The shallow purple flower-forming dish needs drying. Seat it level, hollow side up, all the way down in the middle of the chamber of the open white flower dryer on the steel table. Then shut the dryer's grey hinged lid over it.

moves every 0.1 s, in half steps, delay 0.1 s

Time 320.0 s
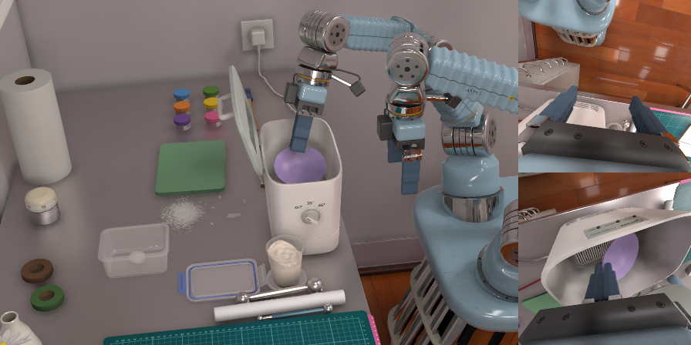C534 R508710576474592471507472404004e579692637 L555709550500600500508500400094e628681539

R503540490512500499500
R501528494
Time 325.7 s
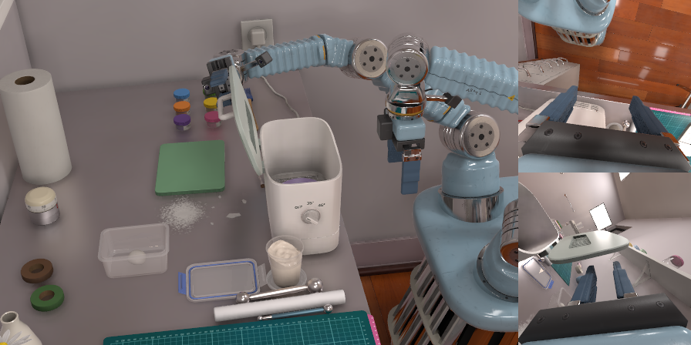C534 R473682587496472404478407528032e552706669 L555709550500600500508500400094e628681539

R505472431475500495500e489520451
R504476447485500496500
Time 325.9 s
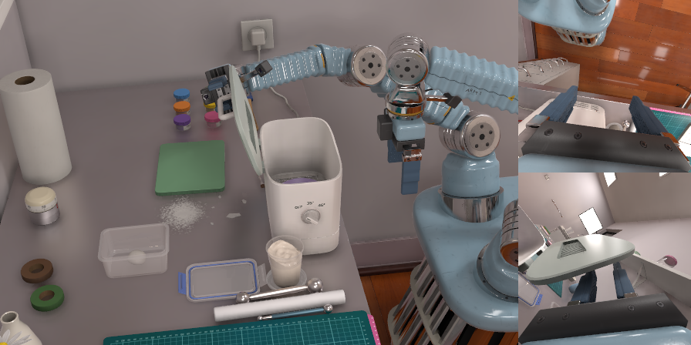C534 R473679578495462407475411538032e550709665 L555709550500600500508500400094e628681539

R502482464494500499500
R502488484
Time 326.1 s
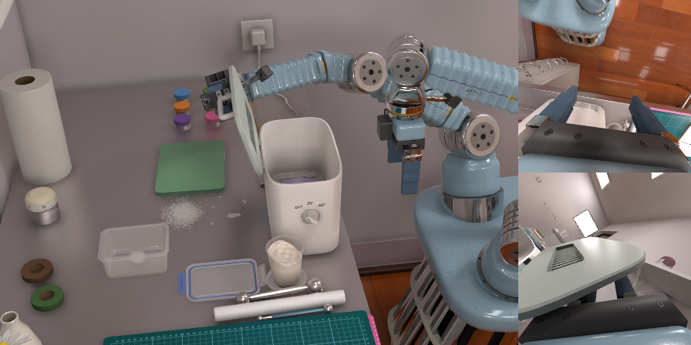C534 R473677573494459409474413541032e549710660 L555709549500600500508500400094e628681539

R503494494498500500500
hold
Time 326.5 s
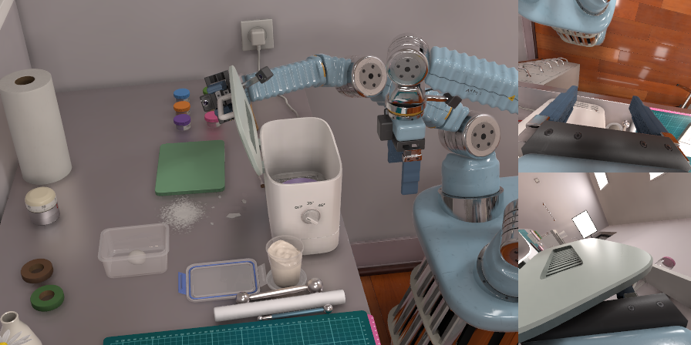C534 R473676571495458410474413542032e549712658 L555709549500600500508500400094e628681539

hold
R502498502
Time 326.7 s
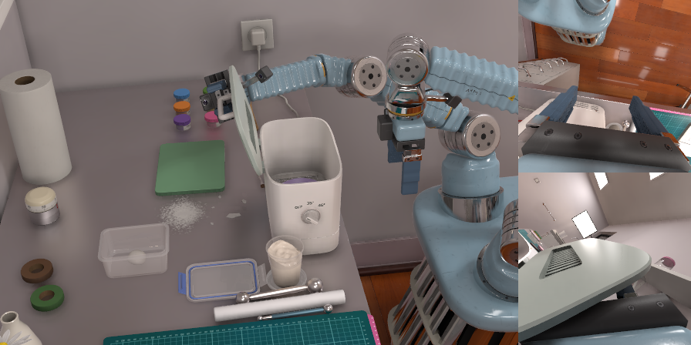C534 R473676571495458410474413542028e549712657 L555709549500600500508500400094e628681539

R504496502500500500496
hold
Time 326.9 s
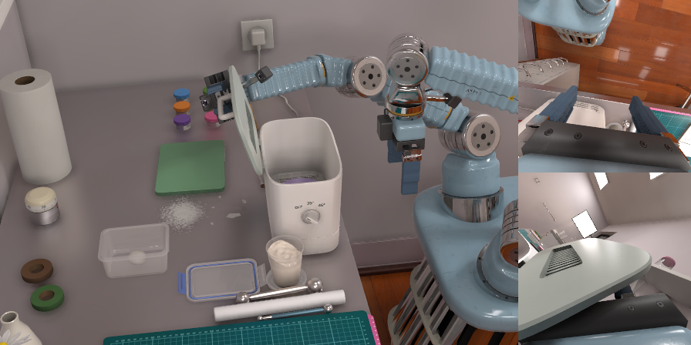C534 R473676571495458410474413542024e549712658 L555709549500600500508500400094e628681539

R502496502500500500496
hold
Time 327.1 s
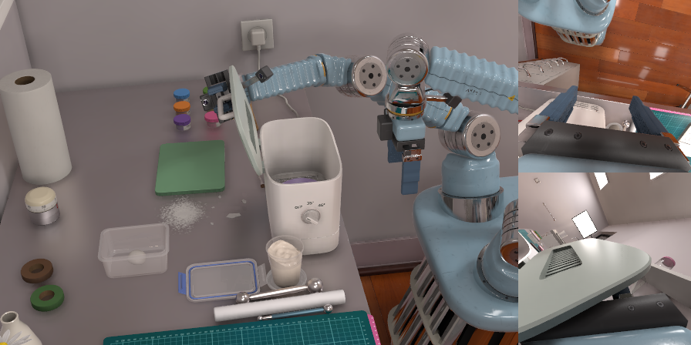C534 R473676571495458409474413542020e549712658 L555709550500600500508500400094e628681539

R502498502500500500496
hold
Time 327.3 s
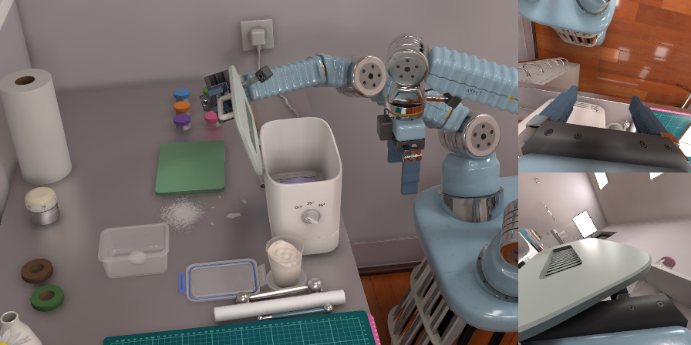C534 R473676571495458409474413542017e549712658 L555709550500600500508500400094e628681539

R502494504500500500496
hold
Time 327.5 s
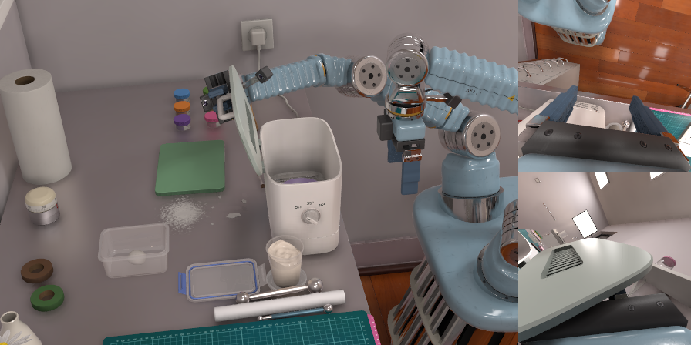C534 R473677571495458409474413542013e549712658 L555709549500600500508500400094e628681539

R502494504498502500496
hold
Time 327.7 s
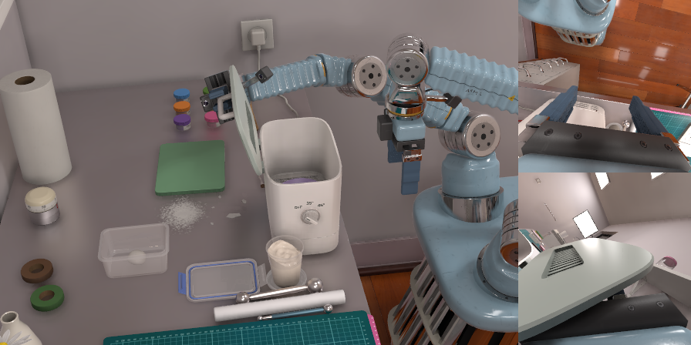C534 R473677571495459409473413541013e549712658 L555709549500600500508500400094e628681539

hold
hold
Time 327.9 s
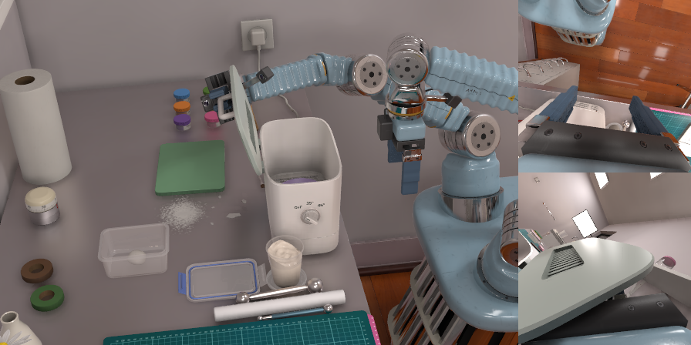C534 R473677571494458409474413542013e549711658 L555709549500600500508500400094e628681539

hold
R508490503499500510500
R517486504498500520500
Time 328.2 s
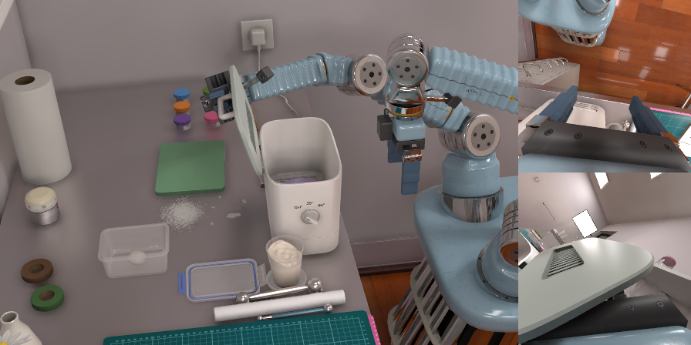C534 R474676571494458409474413542013e549711658 L555709549500600500508500400094e628681539

R527482505497500528500
R535480504496500537500
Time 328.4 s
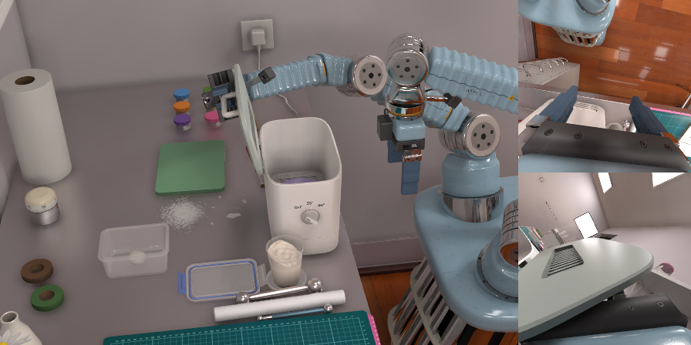C534 R476675571498458409482411542013e549712658 L555709549500600500508500400094e628681539

R541480506496500539500
R541482506494500539500
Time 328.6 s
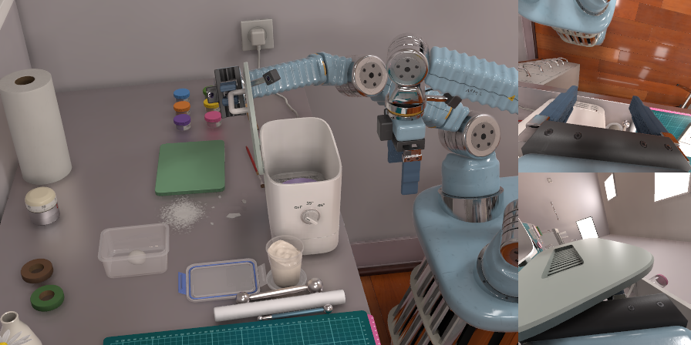C534 R479673572504457410494410543013e549711658 L555709549500600500508500400094e628681539

R541486506494500541500
R543490505496500541500
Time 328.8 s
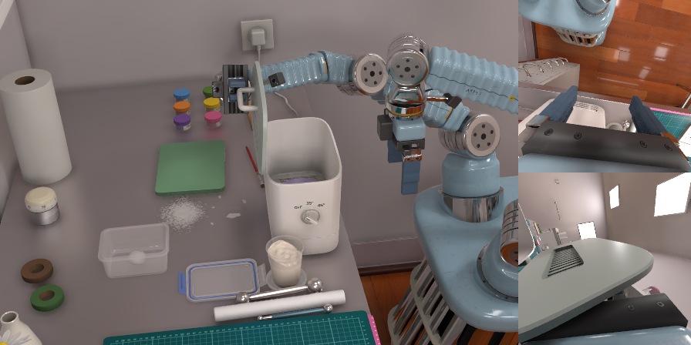C534 R483672572510457410507410544013e549711658 L555709549500600500508500400094e628681539

R545492505496498541500
R543496505496498541500
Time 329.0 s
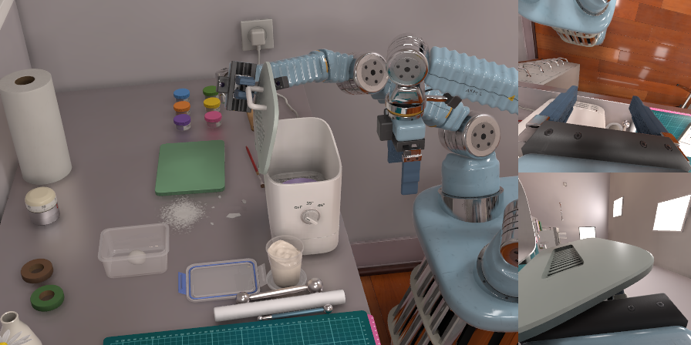C534 R488672572516458410520413544013e550710658 L555709549500600500508500400094e628681539

R541498504496498541500
R543502503496500539500
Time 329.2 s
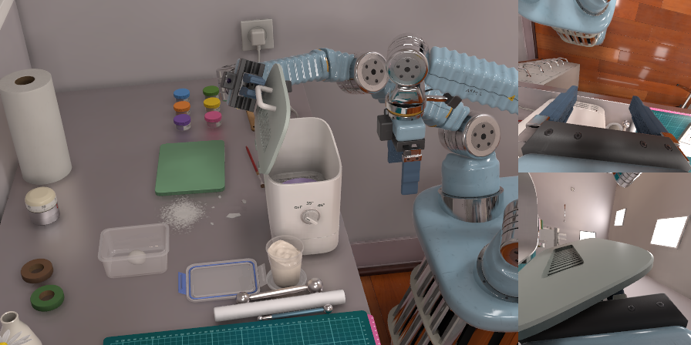C534 R492672573523461411533417545013e550710658 L555709549500600500508500400094e628681539

R543506503496500539500
R543508503496500541500
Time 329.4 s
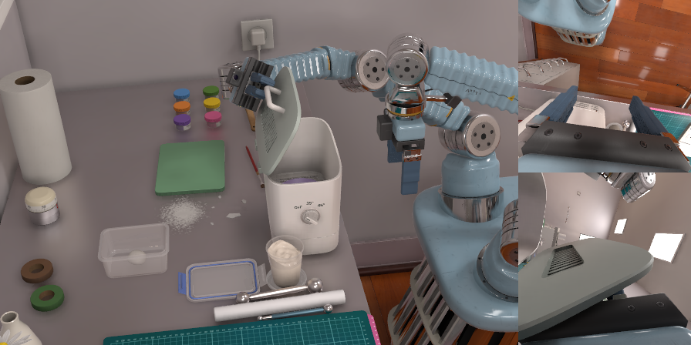C534 R496672573528463411544423546013e551709659 L555709550500600500508500400094e628681539

R541512504496498541500
R539514504496498539500
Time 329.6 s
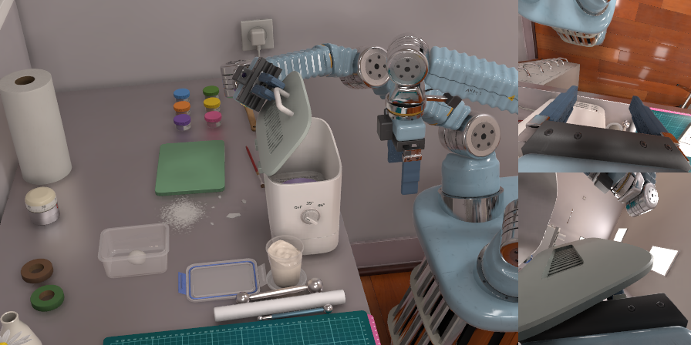C534 R501673573533467412556431547013e552707660 L555709550500600500508500400094e628681539

R537516504498500538500
R537520504498500540500
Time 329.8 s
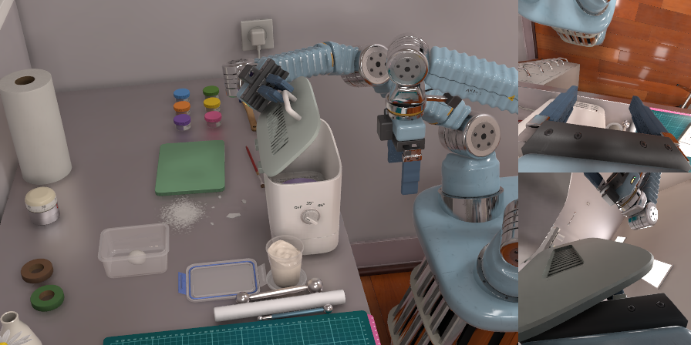C534 R504675574538471412564440548013e552706660 L555709550500600500508500400094e628681539

R534522502498498540500
R530524503496498539500e510490497
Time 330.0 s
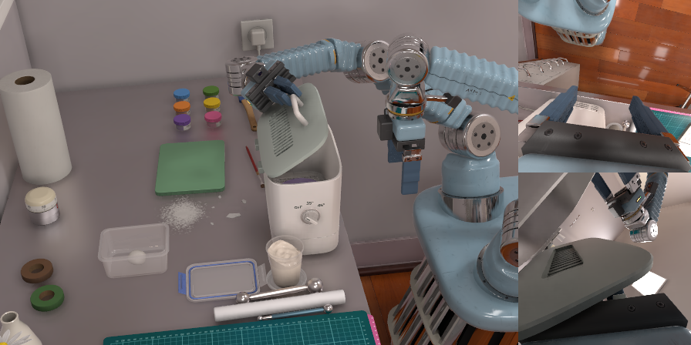C534 R508678574542476412573451548013e554705661 L555709550500600500508500400094e628681539

R528526503496500539500e512486499
R526528503498500538500
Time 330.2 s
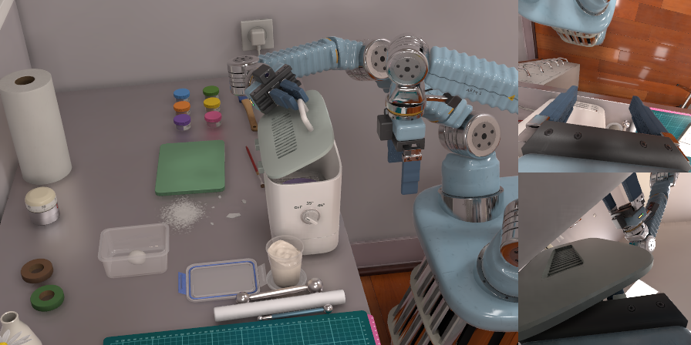C534 R511681574545481413579462549013e555703661 L555709550500600500508500400094e628681539

R522526502500500534500
R518524502499500530500
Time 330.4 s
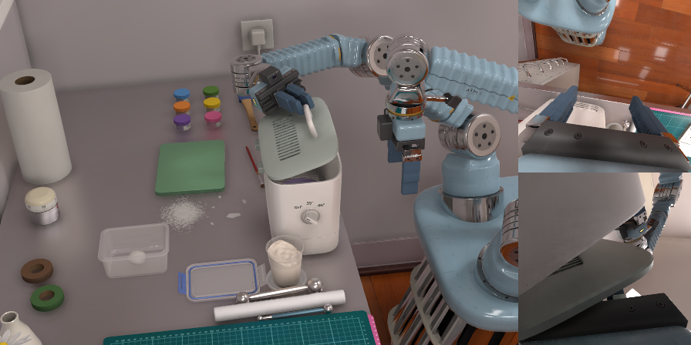C534 R514684574547487413583474549012e556702662 L555709550500600500508500400094e628681539

R514518500499500524500
R510514501498500520500
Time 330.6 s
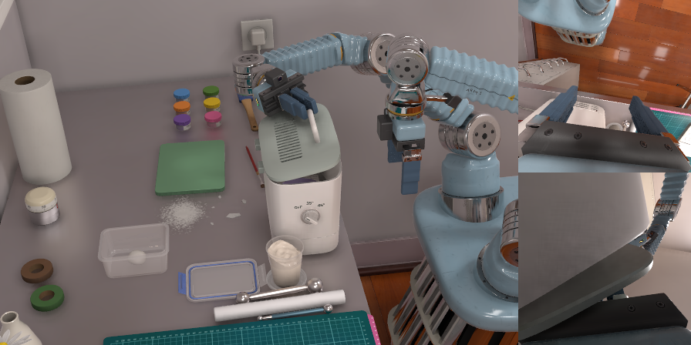C534 R516686574548492413585483549012e558701662 L555709550500600500508500400094e628681539

R506510501500500514500
R506508499499500510500
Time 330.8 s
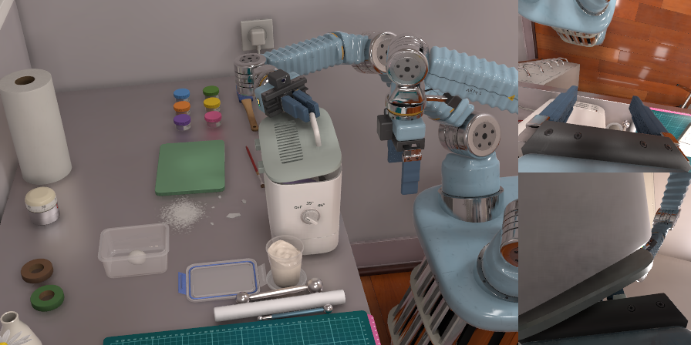C534 R516688574549494413586489549012e558700663 L555709550500600500508500400094e628681539

R504504500499500508500
R502502500501500506500
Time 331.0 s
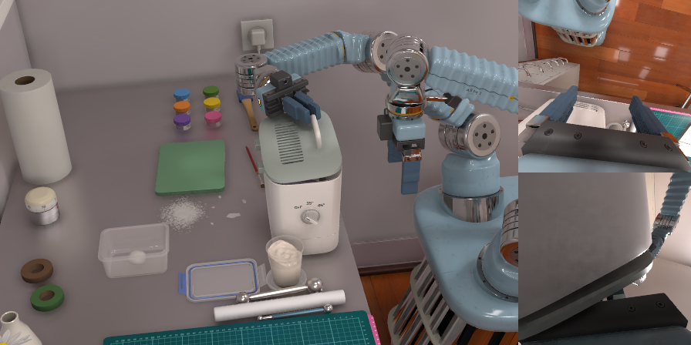C534 R517689574549496413587492549012e558700663 L555709550500600500508500400094e628681539

R502502500500500504500
R502502500500500504500
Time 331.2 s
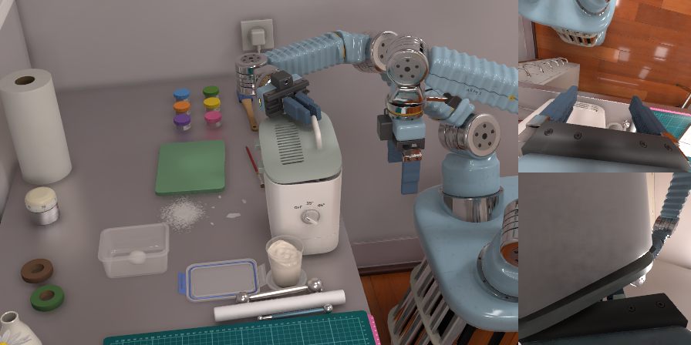C534 R517689574549497413587493549012e559699663 L555709550500600500508500400094e628681539

R502502500500500504500
R502500500
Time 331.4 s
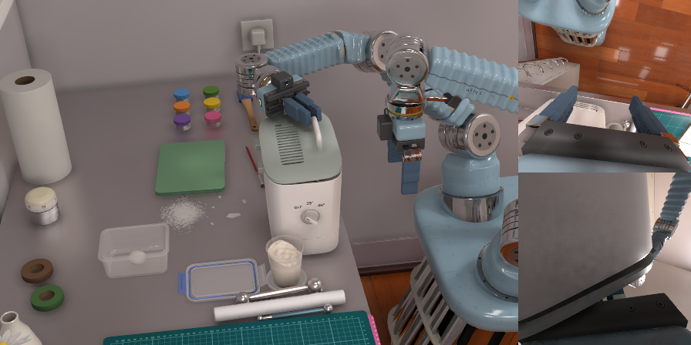C534 R517690574549498413587495549012e559699663 L555709550500600500508500400094e628681539

R502500500498500504500
R502500500
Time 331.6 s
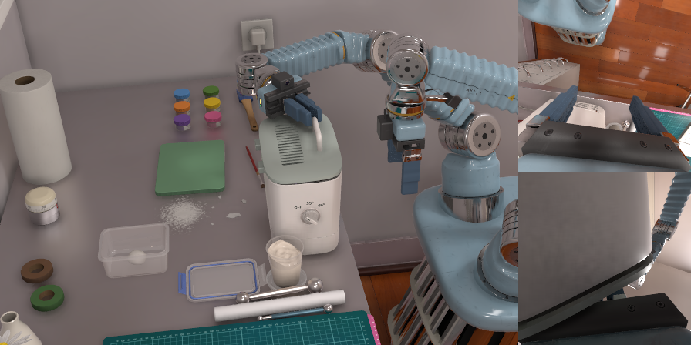C534 R517690574550498413587496550012e559699663 L555709550500600500508500400094e628681539

R502500500500500504500
R502500500
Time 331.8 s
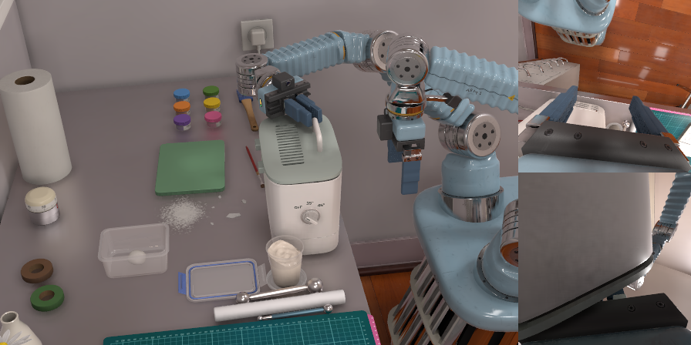C534 R518691574550498413587497550012e559699663 L555709550500600500508500400094e628681539

R502500500500500502500
R502500500498500504500
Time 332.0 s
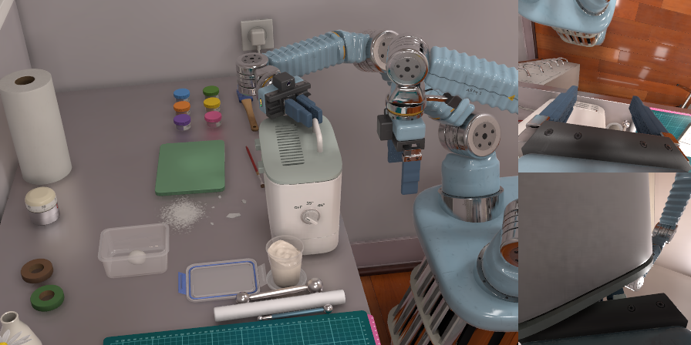C534 R518691574550499413587498550012e559699663 L555709550500600500508500400094e628681539

R502500500
R502502500500502504500
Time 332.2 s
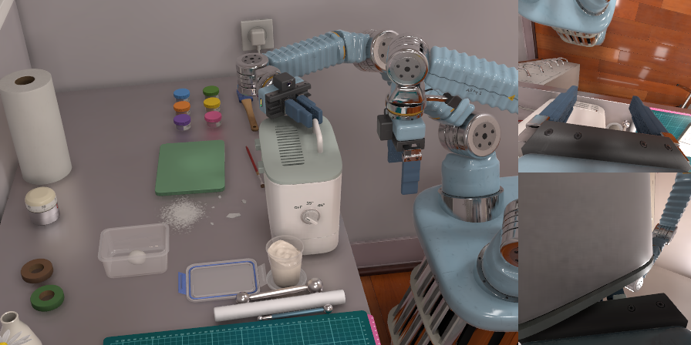C534 R518691575550500413587500550013e559699663 L555709550500600500508500400094e628681539

hold
hold
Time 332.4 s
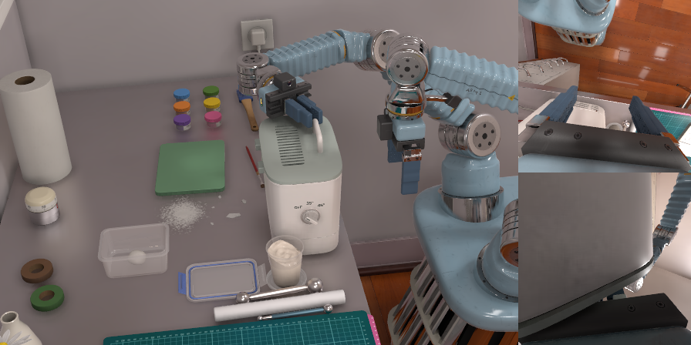C534 R518691575549500413587501549013e559699663 L555709550500600500508500400094e628681539

R502498502500500500500
hold
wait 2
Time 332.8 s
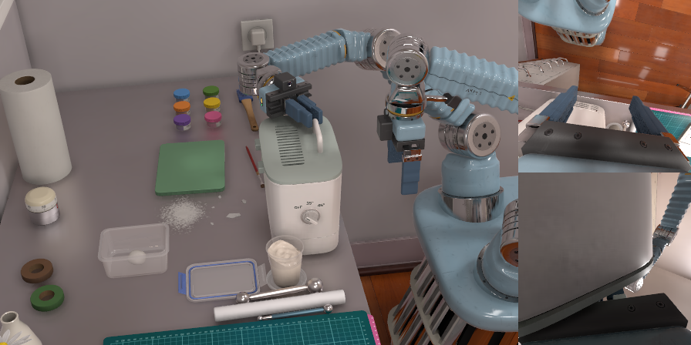C534 R518691575549500413587501549012e560698664 L555709550500600500508500400094e628681539

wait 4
R502496502500500500520
hold
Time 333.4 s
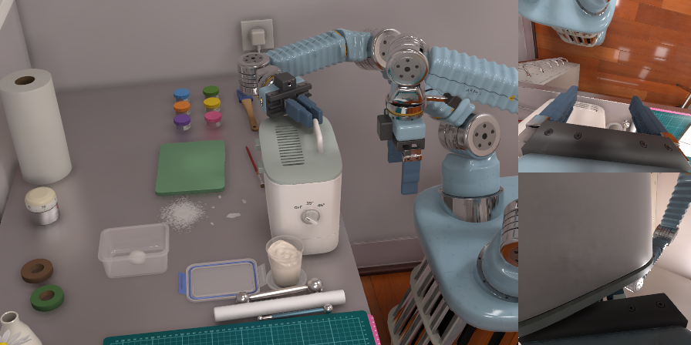C534 R518691575549500413587501549012e560698664 L555709550500600500508500400094e628681539

hold
hold
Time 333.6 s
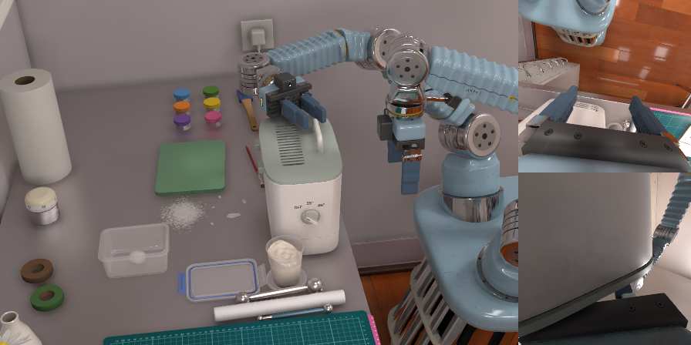C534 R518691575548500413587500548033e560698664 L555709550500600500508500400094e628681539

hold
R496498517500498500500
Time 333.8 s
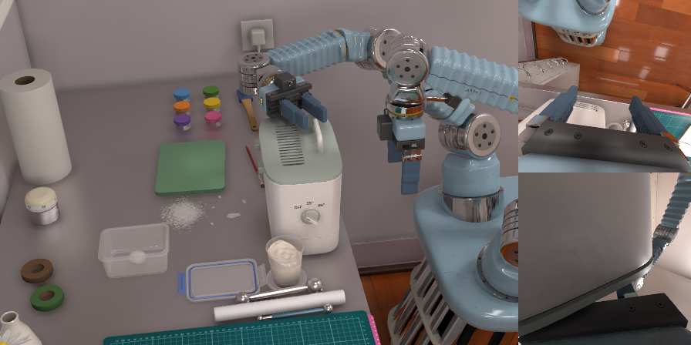C534 R518691575549500413587500549032e560698664 L555709550500600500508500400094e628681539

R486496538
R484484556
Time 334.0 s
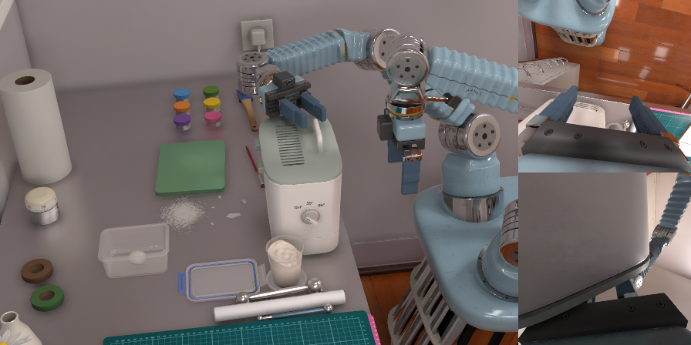C534 R517691577549500413587500549032e559699664 L555709549500600500508500400094e628681539

R487464566
R497448565
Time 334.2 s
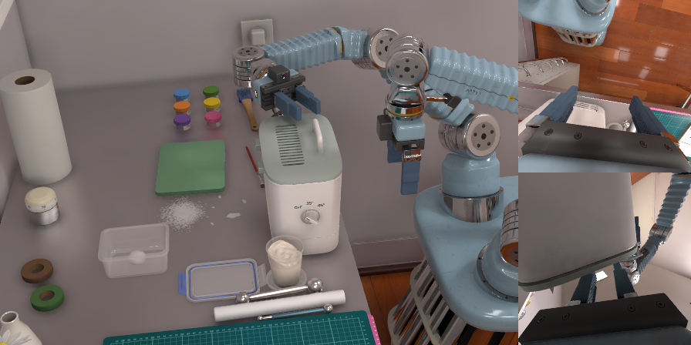C534 R515689583549500413587500549032e559699666 L555709550500600500508500400094e628681539

R506440556
R509442543
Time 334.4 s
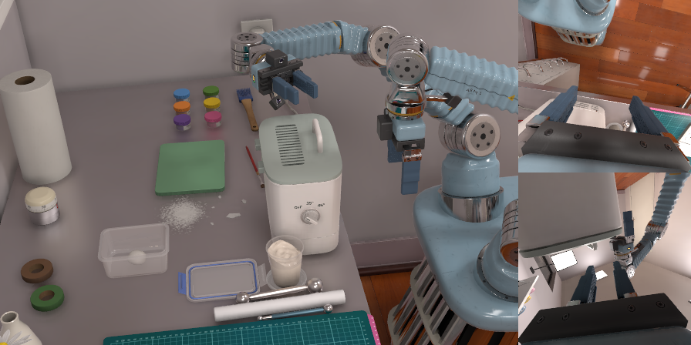C534 R515684590549500413587500549032e559699669 L555709550500600500508500400094e628681539

R507454531
R506472517
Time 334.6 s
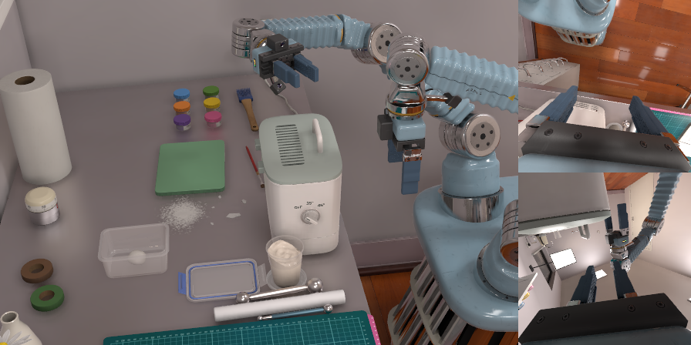C534 R515678594549500413587500549032e560698670 L555709550500600500508500400094e628681539

R505486508
hold
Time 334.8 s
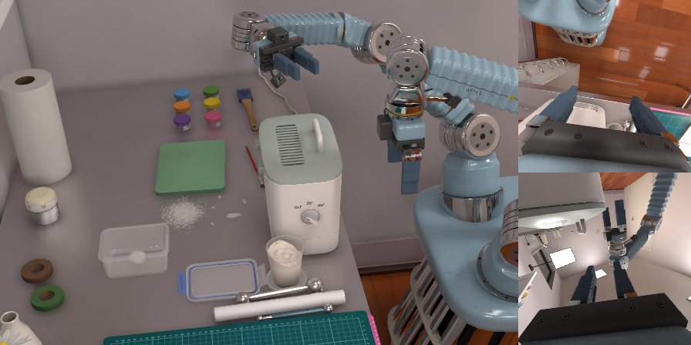C534 R516676595549500413587500549032e560698671 L555709550500600500508500400094e628681539

hold
hold
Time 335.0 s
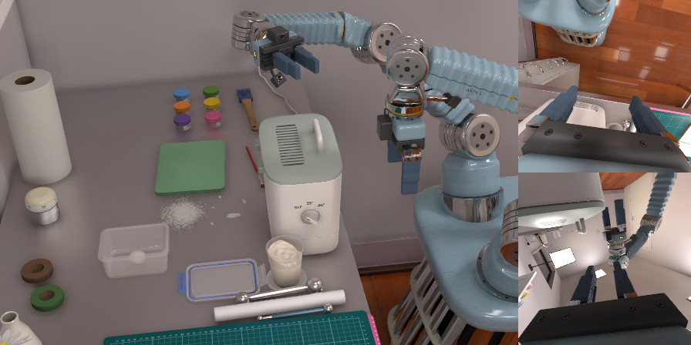C534 R516675595549500413587500549032e560698671 L555709550500600500508500400094e628681539

hold
hold
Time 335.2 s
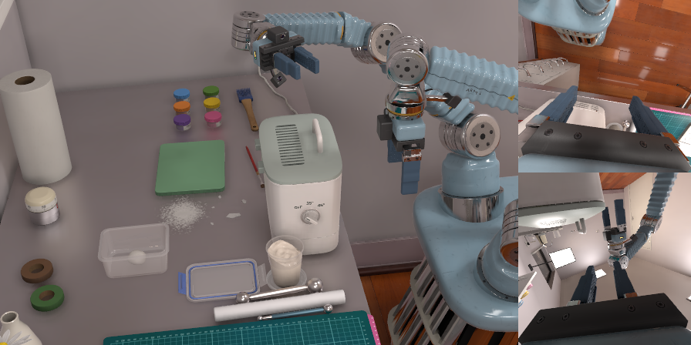C534 R516675595549500413587500549032e560698671 L555709550500600500508500400094e628681539

hold
hold
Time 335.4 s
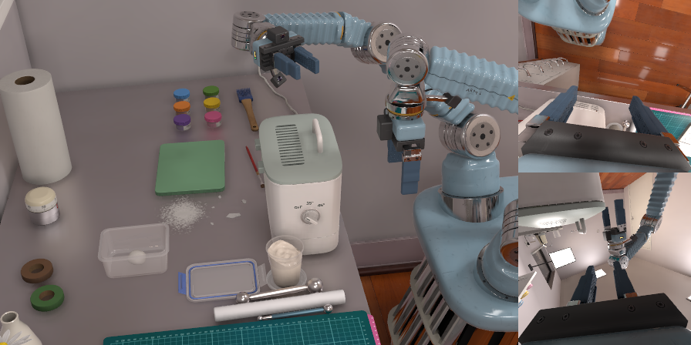C534 R516676595549500413587500549032e560698671 L555709550500600500508500400094e628681539

R502496502
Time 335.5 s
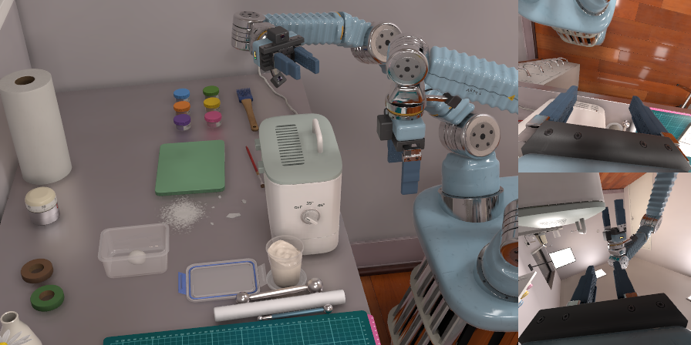C534 R516676595549500413587500549032e560698671 L555709550500600500508500400094e628681539

done
